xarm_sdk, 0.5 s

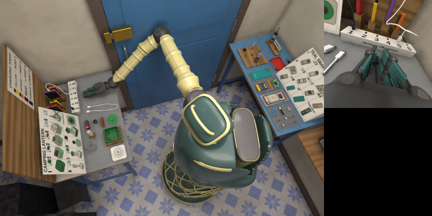R 825 -464 852, 92 22 -34, 23 -97 0, 15. Base. Camera 252 319 2322, 1 -41 -91, -100 1 -1
arm.set_servo_cartesian([825.3, -463.6, 851.5, -179.8, -70.3, 13.1])
arm.set_gripper_position(116)
base.move(0.0, 0.0, 0.0)

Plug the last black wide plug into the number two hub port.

arm.set_servo_cartesian([824.6, -462.4, 850.7, -180.0, -70.2, 9.1])
arm.set_gripper_position(230)
